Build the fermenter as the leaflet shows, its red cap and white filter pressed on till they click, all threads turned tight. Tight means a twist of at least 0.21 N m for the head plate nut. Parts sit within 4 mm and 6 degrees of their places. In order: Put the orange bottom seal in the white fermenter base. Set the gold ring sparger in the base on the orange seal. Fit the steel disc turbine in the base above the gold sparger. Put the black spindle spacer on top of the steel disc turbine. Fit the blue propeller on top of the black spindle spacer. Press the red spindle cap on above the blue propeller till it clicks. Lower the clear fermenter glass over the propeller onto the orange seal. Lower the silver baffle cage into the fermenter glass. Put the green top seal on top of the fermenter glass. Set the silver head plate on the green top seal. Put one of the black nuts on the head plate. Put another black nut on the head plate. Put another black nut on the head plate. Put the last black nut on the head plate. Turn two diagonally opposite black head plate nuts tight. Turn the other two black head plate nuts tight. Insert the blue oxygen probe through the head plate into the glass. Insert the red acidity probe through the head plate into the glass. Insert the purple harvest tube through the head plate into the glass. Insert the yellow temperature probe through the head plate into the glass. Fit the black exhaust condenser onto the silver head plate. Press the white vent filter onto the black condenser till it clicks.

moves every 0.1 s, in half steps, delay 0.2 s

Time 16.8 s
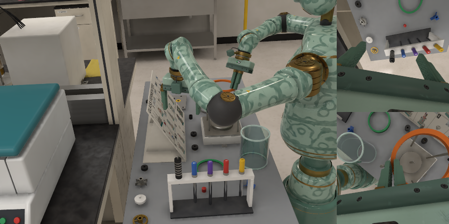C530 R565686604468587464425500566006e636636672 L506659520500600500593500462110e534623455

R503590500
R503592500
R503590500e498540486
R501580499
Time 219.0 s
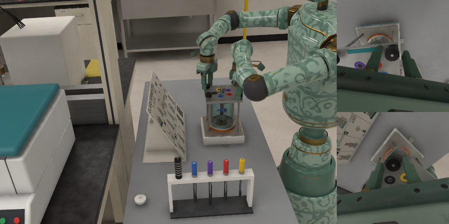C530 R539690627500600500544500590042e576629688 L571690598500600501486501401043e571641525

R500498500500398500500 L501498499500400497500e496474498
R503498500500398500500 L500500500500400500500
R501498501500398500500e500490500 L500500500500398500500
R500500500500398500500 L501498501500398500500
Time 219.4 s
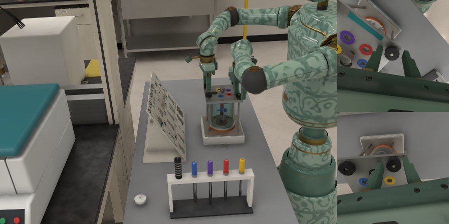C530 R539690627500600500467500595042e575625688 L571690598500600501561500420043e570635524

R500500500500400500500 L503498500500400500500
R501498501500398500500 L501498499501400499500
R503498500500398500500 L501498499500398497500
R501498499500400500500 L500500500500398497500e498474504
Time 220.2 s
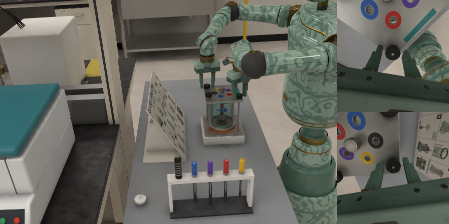C530 R539690627500600500409500458042e575618687 L571690598499600500573500568043e569620526

R501500501500398500500 L500498500500398497500
R500498500500398500500 L500500500500398500500e503474509
R500498500500398500500 L503500500500400500500
R501498499500398500500 L503498500500398500500
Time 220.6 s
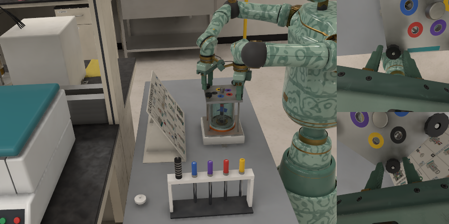C530 R539690627500600500457500410042e575615686 L571690598500600500513500599043e570612529

R500498500500406500500 L500498500500406500500
R501500501500444500500 L500498500500444500500
R500500500500482500500 L501500499500482500500
L501500499
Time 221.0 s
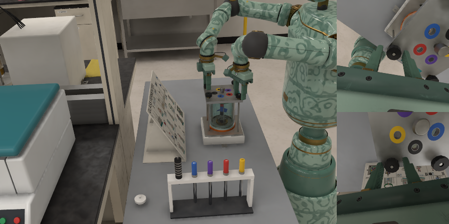C530 R539690627500600500527500404042e575613685 L571690598500600500444500583043e571606531

L500498500501500499500
R503498500 L501498501
hold
hold
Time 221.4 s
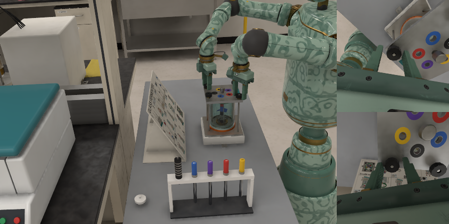C530 R539690627500600500530500405042e575613685 L571690598500600501441499581043e571606531

hold
R500500500
hold
hold
R501500501
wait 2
R501498499500500500481 L500500500500500500481
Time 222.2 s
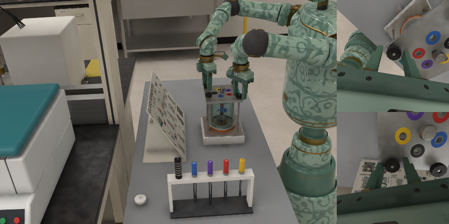C530 R539690627500600500530500405042e575613685 L571690598500600501441499581043e571606531

hold
hold
hold
R501500499500522500500 L503500497499524501493
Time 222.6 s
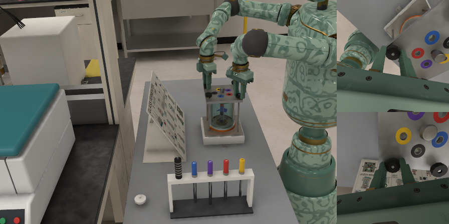C530 R539690627500600500530500405029e575613685 L571690598500600501441499581029e570606531

R501500499500564500492 L503500497499566501500
R501500499500594500500 L503500497500594500500
R501500499500602500500 L503500497500600500500
R501500499500600500500 L503500497500602500500e495542486
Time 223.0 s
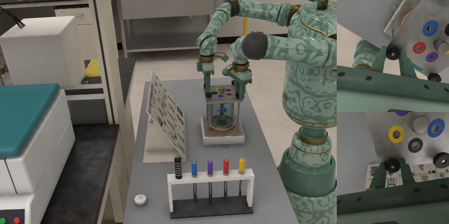C530 R539690627500600500478500402029e575614686 L571690598500600500490500599029e570610530

R501500499500602500500 L501500499500604500500
R501500499500602500500 L501500499501602501500
R501500499500604500500 L501500499501604501500
R501500499500602500500 L501500499500602500500
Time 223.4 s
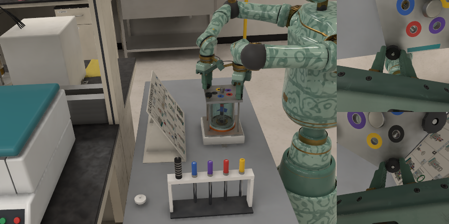C530 R539690627500600500416500446029e575617686 L571690598500600501563500578029e569618527

R501500499500602500500 L503500500500604500500
R501500499500602500500 L503500500500602500500e500536494
R501500499500602500500 L503500500501600501500
R501500499500600500500 L503500500501600501500
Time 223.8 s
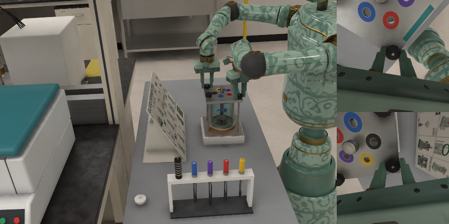C530 R538691627500600500401500513029e575620687 L571690598500600500598500519029e569625525

R501500499499602501500 L503500500500602503500
R503500497499602501500 L503500500500602503500e504536499
R503500497500602500500e501526501 L504500499501604501500
R503500497500602500500 L504500499501602501500
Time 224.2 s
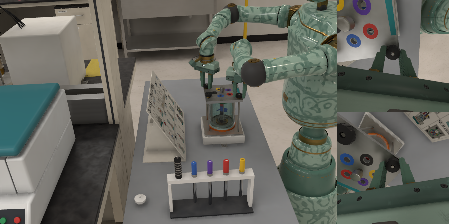C530 R538691627500600500439499579029e575624688 L571691598500600500583500444029e569632525

R503500497499602501500 L504500499501602501500
R503500497499602501500 L504500499500602500500e506536500
R503500497499602499500 L504500499500602500500
R503500497497602500500 L506500497500602500500
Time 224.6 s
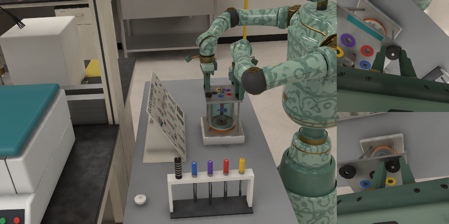C530 R538691627499600501513499599029e576629688 L571691598500600500519500402029e571640525

R503500497499600501500 L506500497500600500500
R503500497499602501500 L506500497500602500500e511538503
R503500497499604501500 L504500496500604500500
R503500497499604501500 L504500496500604500500
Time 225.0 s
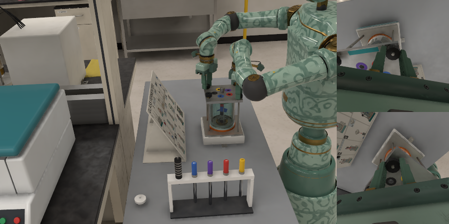C530 R538691628500600501579500561029e576633688 L571691598500600500444500417029e572647526

R503500497499600501500 L504500496500602500500
R502500496499602501500 L504500496500602500500e514538506
R502500496499602501500 L503500494500602500500
R502500496499578501500 L503500494500580500500
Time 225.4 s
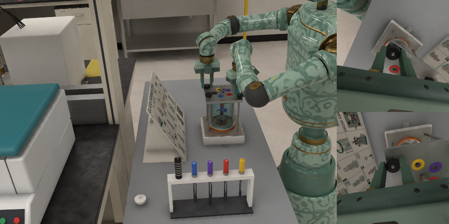C530 R539691628500600501599500486029e577639688 L571691598500600500402500482028e575654527

R502500496499536501500 L502500496500536500500
hold
hold
R502500496499500501513 L502500496500500500514
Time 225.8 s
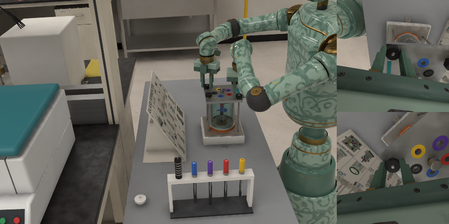C530 R539691628500600500588500452029e577641687 L571691598500600500402500518028e576657528

hold
hold
R500498500500498500500
R501498501500492500500 L501500501499492501500
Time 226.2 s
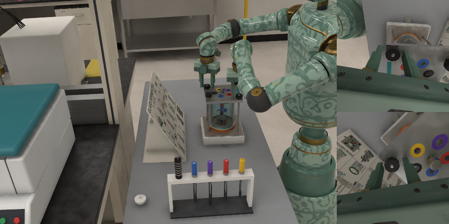C530 R539691627500600500588500452042e577641687 L571691597500600501402500518042e576657528

R501498501500456500500 L503500500500456500500
R500498500500416500500 L501498499500418500500e490476493
R500498500500400500500 L500498500500400500500
R503500500500398500500 L501498501500398500500
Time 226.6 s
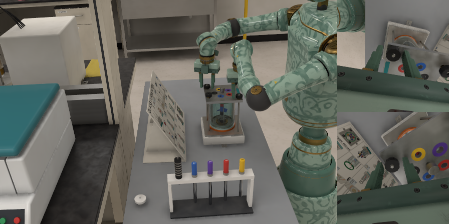C530 R539691627500600500600500493042e577639688 L571691597500600500403500476042e575654527

R501500499500398500500 L501498501501398499500e489470491
R500498500500400503500 L501498499501398499500
R500498500499398501500 L501500499500398500500
R503498500500398500500 L500498500500398500500e493470496
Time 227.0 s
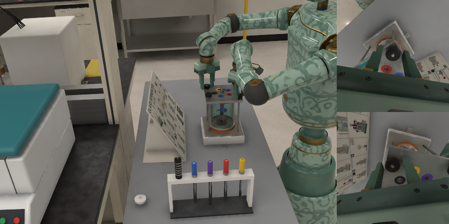C530 R539691627500600500582500558042e576634688 L571691598500600501441501419042e572647525

R503498500501398501500 L500498500500398500500
R501498499500398500500 L501500499501400499500
R500498500500398500500 L503500500501398499500
R500500500501400501500 L501498501499400499500
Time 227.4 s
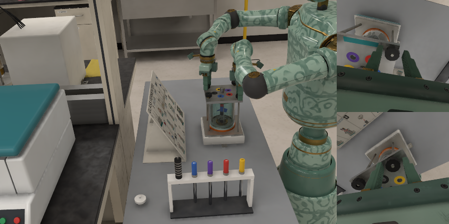C530 R539691627500600500507500600042e576629688 L571691597500600501525501403042e571640524

R500500500501398501500 L501498501499398499500e494472503
R500498500500398500500 L500498500501398499500
R500498500500396500500 L501500499501398499500
R501498499500398500500 L501498499500398500500
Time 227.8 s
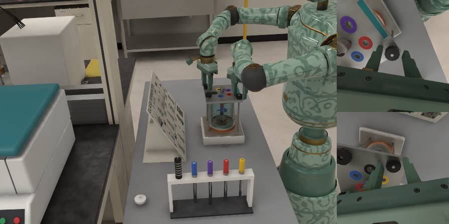C530 R539691627499600500442500581042e575624688 L571691598500600501581500441042e570633524

R503498500500398500500 L501498501499398499500
R501498501500398500500 L501498501499398499500
R501500501500398500500 L501500499500398500500e500474503
R500500500500398500500 L501500499501398499500
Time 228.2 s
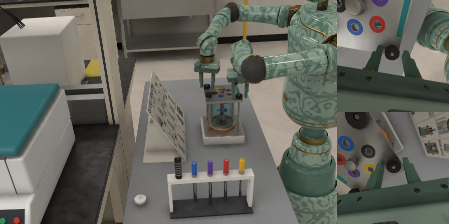C530 R539691627500600500401500516042e575620687 L571691598500600500599500516042e569625526

R501498499500400500500 L501498499501400499500
R500498500501400501500 L500498500500400500500
R500500500501398501500 L501500501499400499500
R503500500500398500500 L503500500500398497500
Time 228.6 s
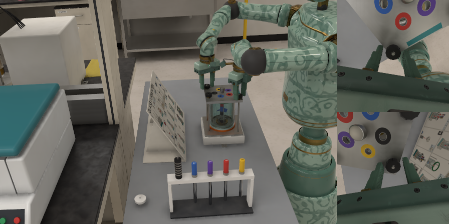C530 R539691627499600500419499441042e575617686 L571691597499600501558500582042e569618527

R503498500500400500500 L501498499501398499500
R500498500500398500500 L501498499500398500500e504470510
R500498500500398500500e499494496 L503498500500400500500
R501498501500406500500 L501498501500406500500
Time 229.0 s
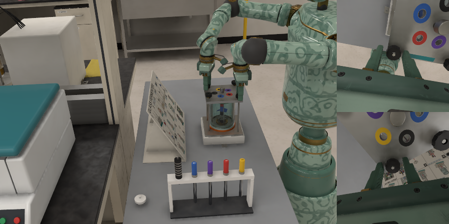C530 R539691627500600500485500401042e575614685 L571691597500600500483500599042e570611529

R501500501501442501500 L500500500499442499500
R500498500501480501500
L503500500500498500500
hold
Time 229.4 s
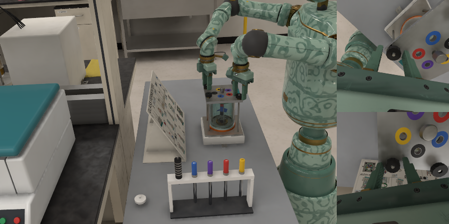C530 R539691627499600500531500405042e575613685 L571691598500600500441500581042e570606531

hold
R500500500500502500460 L500498500500500500460
R500500500500502500460 L500498500500500500460
R501500499500500500470 L501498499500500500460
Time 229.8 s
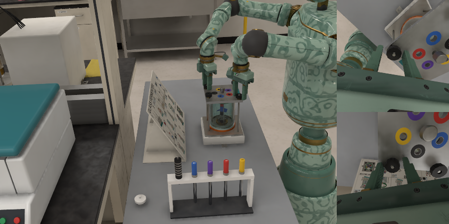C530 R539691627499600500530500405030e575613685 L571691598500600500441500581042e570606531

L503500497500500500490
R501500499500506500500 L503500497500508500490
R501500499500544500500 L503500497500544500490
R501500499499582499500 L503500497500584500500
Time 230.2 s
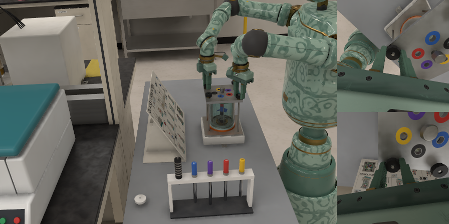C530 R539691627499600500528500404029e575613685 L571691598500600500443500582028e570607531

R501500499499600499500 L503500497501602501500
R501500499499604499500 L503500497501604501500
R501500499499602499500 L503500497500602500500
R501500499497602500500 L501500499500602500500e496540484
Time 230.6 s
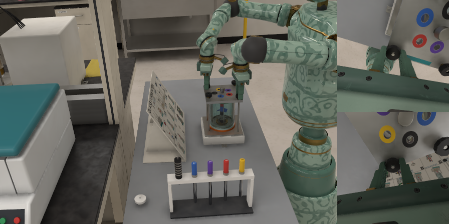C530 R539691627500600500451500413029e575615686 L571691598499600500519500598028e569613529

R501500499499602501500 L501500499500604500500
R501500499499600501500 L501500499500602500500
R501500499499602501500 L501500499500604500500
R503500497499602501500 L503500500500602500500
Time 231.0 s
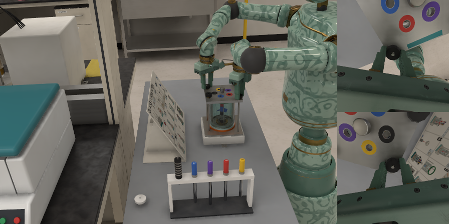C530 R538691627500600501407500464029e575618686 L571691598500600500577500563028e569621526

R503500497499604501500 L503500500501602501500
R503500497499602501500 L503500500501602501500e503540494
R503500497499602501500 L503500500501602501500
R503500497499602501500e503526506 L503500500501602501500
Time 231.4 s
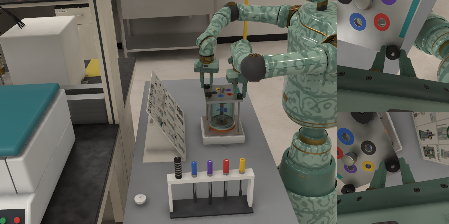C530 R538691627500600501413500550029e575621687 L571691598500600500598500480028e569628525

R503500497499600501500 L503500500501602501500
R503500497499602501500 L504500499501602501500
R503500497499602501500 L504500499501602501500e506540500
R503500497499602501500 L504500499501602501500
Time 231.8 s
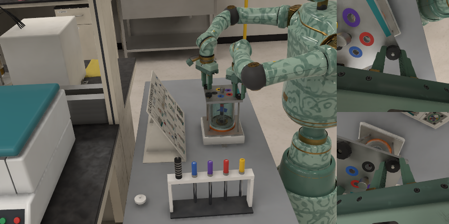C530 R538691627500600500465500594029e576626688 L571691598500600500563500422028e570635525

R503500497500600500500 L504500499501602501500
R503500497500602500500 L506500497501602501500
R503500497500602500500 L506500497501602501500e508536500
R503500497500602500500 L506500497500602500500
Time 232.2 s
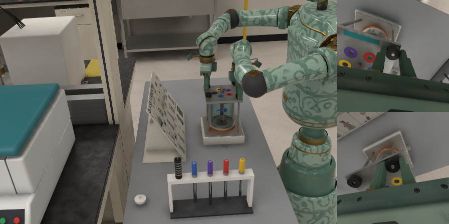C530 R538691627500600500542500591029e576630688 L571691598500600500489500401028e571642525

R503500497499602501500 L506500497500602500500
R503500497499602501500 L504500496500604500500e513536505
R503500497500604500500 L504500496500606500500
R503500497499604499500 L504500496499606501500
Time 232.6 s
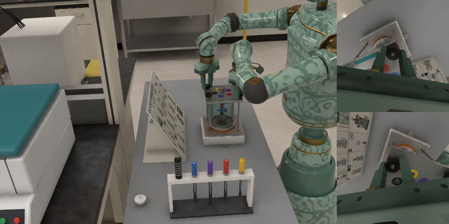C530 R538691627499600500596500527028e577635688 L571691598500600501417500444029e573649526

R501500499499604499500 L501500499499606501490e512536510
R501500499500598500500 L501500501500600500490
R503500500500560500500 L503500500500560500490
R504500499499526499500 L504500499500524500490
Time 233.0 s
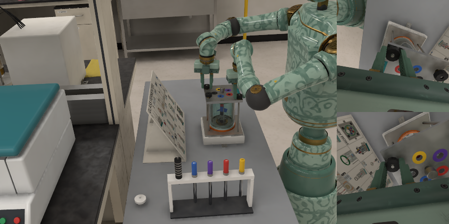C530 R538691627499600500593501462028e577640688 L571691598500600501400500507028e576656527

L503500500500508500490
hold
R503500500500504500500
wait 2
R503500500500504500516 L503500500500504500516
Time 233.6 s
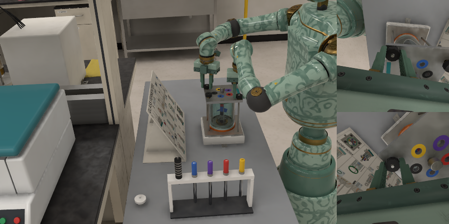C530 R538691627500600500589500454028e577641688 L571691597500600501401500516028e576657528

hold
hold
hold
R501484499 L500486500
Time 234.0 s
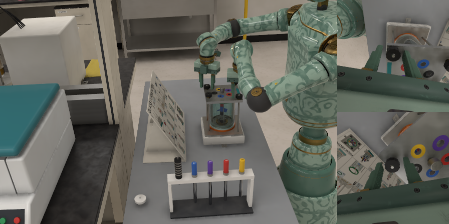C530 R539691627500600500588500452044e577641688 L571691598500600501402500518044e576657528

R501460499 L500462500
R503456506500484500500 L497456497500484500500
R507474513500456500500 L492474491500454500500
R509492516500436500500 L486492485500434500500e494476481
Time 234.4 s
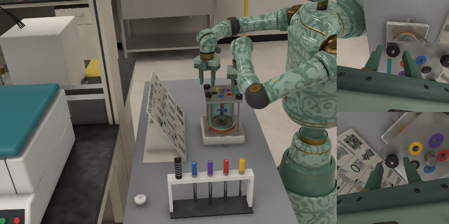C530 R539685627499600500590500457044e577637688 L571685597500600501401500513044e574651527

R512498516500428500500 L482498484500426500500e496480481
R515498516500426500500 L481500485500424500500
R515500516500426500500 L481500488500424500500
R515500516500426500500 L482500490500426500500
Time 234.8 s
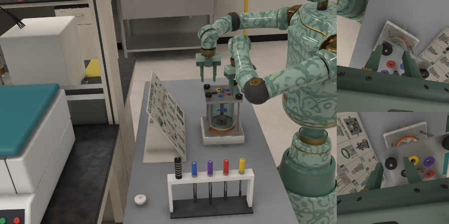C530 R542684631500600499599500515044e578633693 L567684594500600500412500453044e572645523

R518500516500426500500 L479500489500424500500
R518498513500426500500 L478500491501426499500
R518498513501426501500 L479500492500424500500e497484491
R519500512501426501500 L479498492500424500500
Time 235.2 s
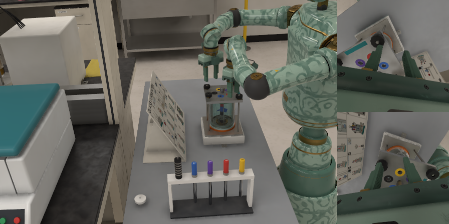C530 R545684634500600499579500561044e580629697 L562684592500600500446500416044e571639520

R521500511500426500500 L479498495500426500500
R522498509500426500500 L479500498500424500500
R524500508501428499500 L477500499500426500500
R522500506501426499500 L477498499500426500500
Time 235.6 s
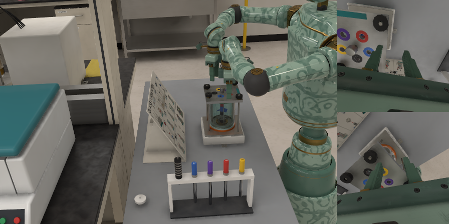C530 R550684637500600500527500596044e582626701 L557684591500600500510500400044e571635519

R523500504500426500500 L479500501500424500500
R524498502500428500500 L479500504500426500500
R524498502500426500500 L479500506500426500500
R524500502500426500500 L479500506500426500500
